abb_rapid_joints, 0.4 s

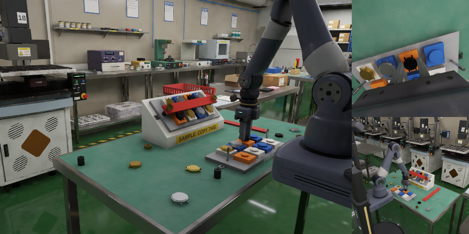R joints 12 37 116 0 26 -13, 375 -66 51, 0 0 -100, 2 -100 0, 35. Torso joints 527. Base. Camera -129 871 404, 66 -70 -27, -72 -69 3
MoveAbsJ [11.9,37.4,116.1,0.1,26.1,-13.3], vmax, fine, tool0;
g_MoveTo 34.7;
Set_torso [526.7];
Set_base [0.0,0.0,0.0];

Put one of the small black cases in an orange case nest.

MoveAbsJ [12.0,39.3,116.0,0.1,24.5,-13.4], vmax, fine, tool0;
g_MoveTo 23.8;
Set_base [0.1,-0.1,0.0];
